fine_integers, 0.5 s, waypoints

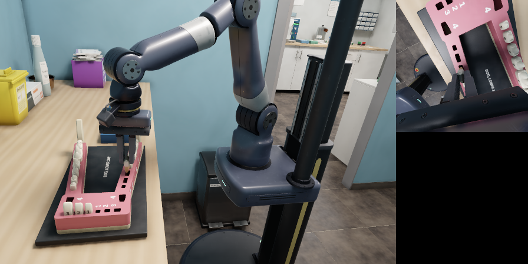R 484 207 102, 0 0 -100, 99 -14 1, 13. Base. Camera 457 803 453, -22 -88 -42, -98 20 8
48400,20678,10214,23669,20564,17,1255,0,0,0

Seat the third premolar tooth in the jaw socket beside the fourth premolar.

48425,20688,9219,23669,20560,14,0,-11,5,0
